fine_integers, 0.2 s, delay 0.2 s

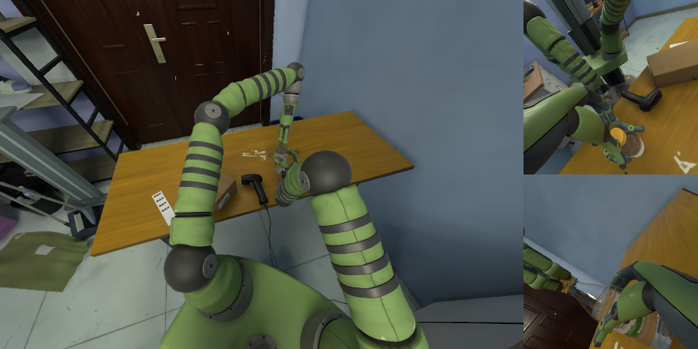R 656 227 862, 62 79 0, 79 -62 0, 64, tips 15 0 146, 23 79 144, 6 80 144. L 659 219 966, 10 5 -99, 94 31 11, 59, tips 16 -4 145, 23 -78 143, 6 -78 143. Camera 43 34 1472, 57 27 -77, 43 -90 0
65600,22697,86159,-16822,-8221,-16765,6437,1524,-14,14596,2344,7885,14390,554,7961,14435,65909,21876,96573,18040,25040,1485,5933,1573,-388,14550,2340,-7838,14347,602,-7804,14324

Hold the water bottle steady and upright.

65611,22693,86122,-16817,-8209,-16764,6746,1519,-230,14565,2344,8001,14399,541,8186,14439,65820,21917,98145,18040,25040,1487,6008,1552,-341,14513,2339,-7864,14369,598,-7812,14318
